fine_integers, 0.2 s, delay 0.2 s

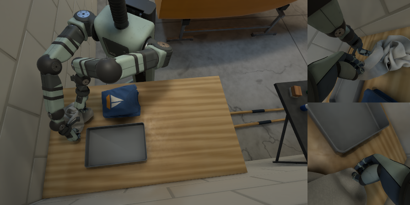R 577 -101 17, -33 -28 -90, 69 58 -44, 10, tips 14 32 101, 17 53 103, 3 57 104, -10 55 102. L 434 -80 168, -1 0 -100, -100 -4 1, 0, tips 13 -38 102, 18 -49 104, 3 -50 104, -11 -47 102. Base. Camera 520 372 982, -33 -13 -94, -44 90 3
57734,-10071,1713,-12129,-26240,6004,1035,1391,3173,10116,1733,5269,10332,331,5668,10398,-1038,5545,10226,43413,-8004,16825,22576,-21716,-104,0,1268,-3826,10153,1820,-4876,10432,290,-4955,10366,-1051,-4658,10229,0,0,0

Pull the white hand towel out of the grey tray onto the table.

57641,-10151,1589,-12132,-26244,6000,0,1383,3950,10007,1735,4566,10262,332,5111,10405,-1038,5013,10226,43411,-7992,16834,22576,-21720,-105,0,1419,-4608,9854,1745,-4128,10148,323,-4844,10354,-1052,-4651,10230,-14,10,1
